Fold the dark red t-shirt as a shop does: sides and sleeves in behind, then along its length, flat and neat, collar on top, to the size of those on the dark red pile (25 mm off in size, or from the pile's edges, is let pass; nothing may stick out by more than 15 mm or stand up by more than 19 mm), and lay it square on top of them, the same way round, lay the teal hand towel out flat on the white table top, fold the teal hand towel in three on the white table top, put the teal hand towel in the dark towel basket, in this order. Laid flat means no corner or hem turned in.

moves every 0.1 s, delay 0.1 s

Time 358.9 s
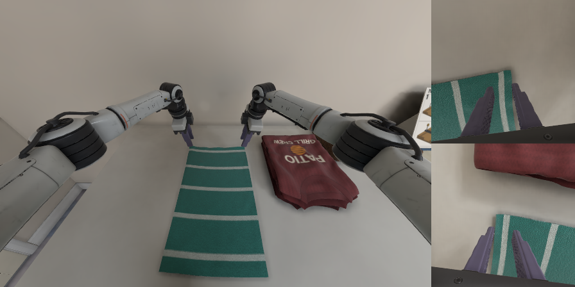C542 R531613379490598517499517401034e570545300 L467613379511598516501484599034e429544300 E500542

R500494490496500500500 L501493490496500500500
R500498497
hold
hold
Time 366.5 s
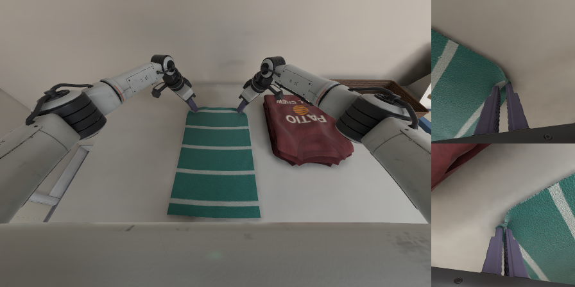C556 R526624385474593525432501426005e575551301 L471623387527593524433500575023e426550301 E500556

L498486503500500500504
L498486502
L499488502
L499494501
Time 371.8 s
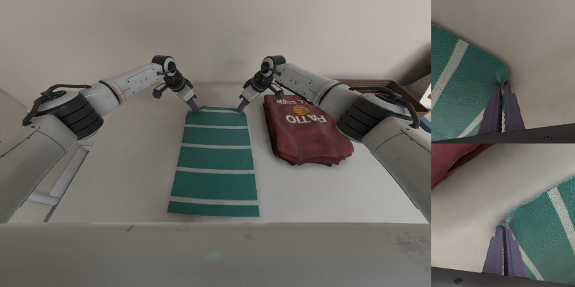C556 R526623384473593523434500425004e575551300 L473623384527593523436500577006e425550301 E500556

R499484493500493499500 L500486493500506501500
R500484492499493499500 L500486492500507501500
R500484490499493500500 L500486490499508500500
R500484488499492500500 L500485489499508500500
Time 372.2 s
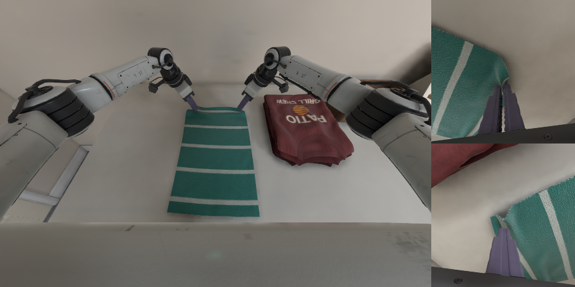C556 R526616381472594520442500418000e578548300 L473617381529594520444500583005e421548301 E500556

R499487490500494500500 L500488491499506501500
hold
R500500499 L500500499500501500500
hold
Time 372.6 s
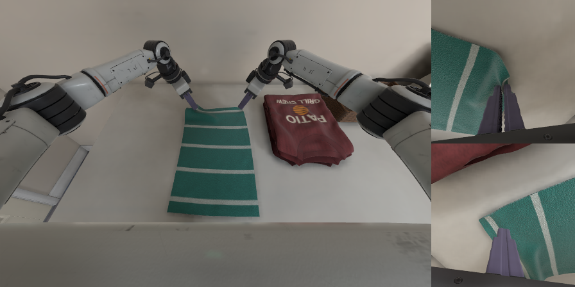C556 R526612378470594518448500415000e582546300 L473613378529594517450500586005e418546300 E500556

hold
R500500500
R500500501500500500540
R497503507500503500540
R494507514500506500540
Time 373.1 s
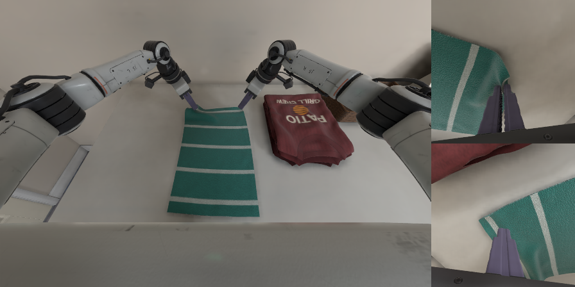C556 R526612378470594518448500415000e582546300 L473613378530594517450500587005e418546300 E500556

R493510517501508500538
R494510516501509500500
R495510512500508501500
R497510508501508501500
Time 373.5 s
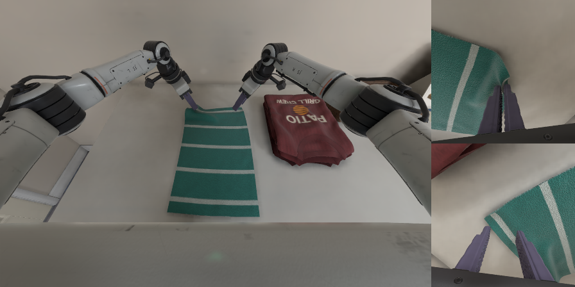C556 R523616384472594522439500421048e573547302 L473613378529594517450500587005e418546300 E500556

R499511504501506500500
R500511501
R499510501
R500509500
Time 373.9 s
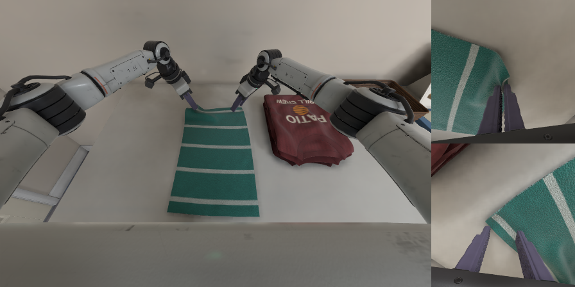C556 R522620386474593524432500426048e570549302 L473613378529594517450500587005e418546300 E500556

R500507500
R500505500
R499504500
R500504500
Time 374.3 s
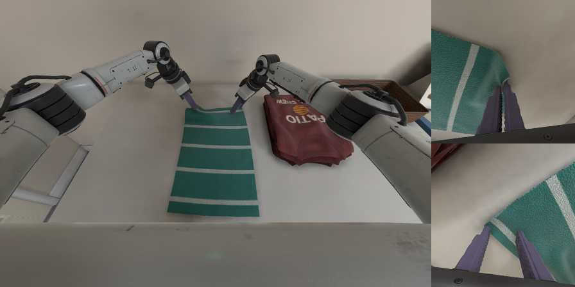C556 R522624386474593524432500426048e569550302 L473613378529594517450500587005e418546300 E500556

hold
R501503500 L500500500
hold
hold
R500503500500500500496
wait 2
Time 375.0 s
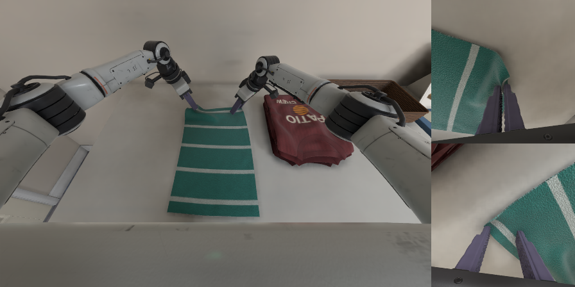C556 R522624387474593524433500426048e569551302 L473613378530594517450500587005e418546300 E500556

hold
R501503500500500500495
hold
hold
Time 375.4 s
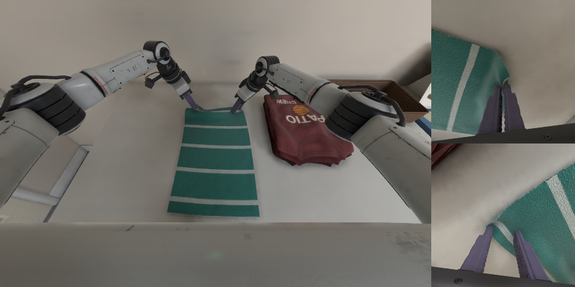C556 R522624387473593525433500426040e569551302 L473613378530594517450500587005e418546300 E500556

hold
R501502500499500500496
hold
R500503499500500499496
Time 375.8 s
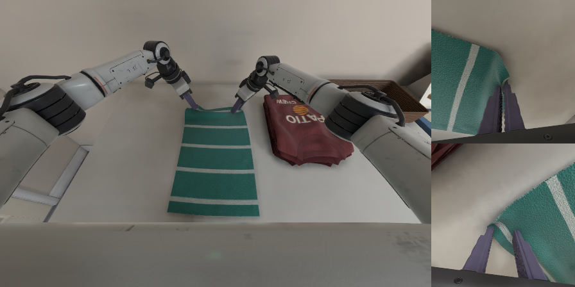C556 R522624387473593524433499426036e569551302 L473613378530594517450500587005e418546300 E500556

hold
R500502499500500500496
R500502498
hold
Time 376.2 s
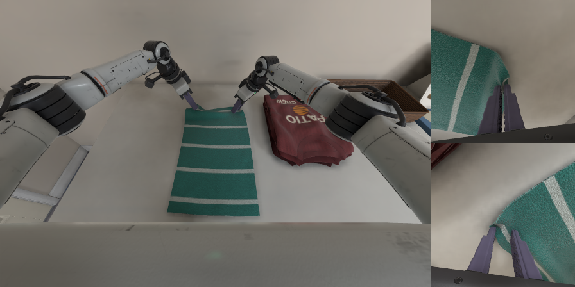C556 R522624386473593524433500426028e569551302 L473613378530594517450500587005e418546300 E500556

hold
R500502499500500499495
hold
R500502499499500500496
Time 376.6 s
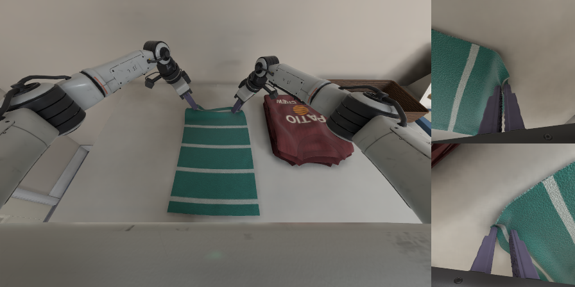C556 R521624386474593525433501426023e570551302 L473613378530594517450500587005e418546300 E500556

hold
R500502499500500500494
hold
R501502499500500500495
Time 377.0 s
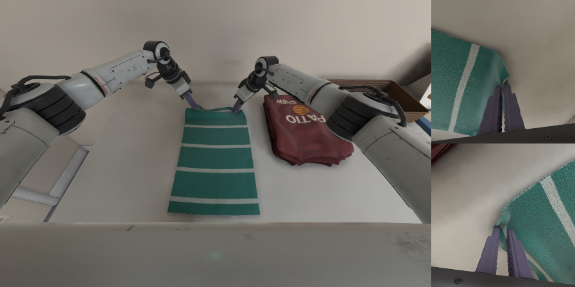C556 R521624386473593524433500426015e570551302 L473613378530594517450500587005e418546300 E500556

R500502498
R500502498499501499497
hold
hold
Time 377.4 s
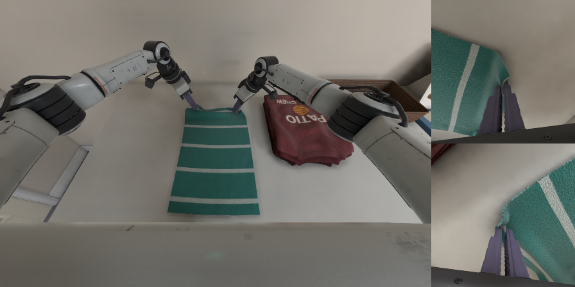C556 R521624385474593524432500426007e570551301 L473613378530594517450500587005e418546300 E500556

R500502499
R500502499500499500500
R500502498
hold
hold
